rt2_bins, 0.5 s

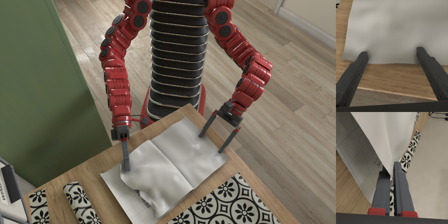R 767 -39 831, 87 33 -35, 30 19 93, 5. L 608 230 815, 61 -40 -68, -55 -84 0, 80. Camera 1039 149 1595, -56 -11 -82, -19 98 0

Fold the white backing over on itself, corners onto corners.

0 146 119 131 129 130 119 167 128 128 128 128 128 128 0
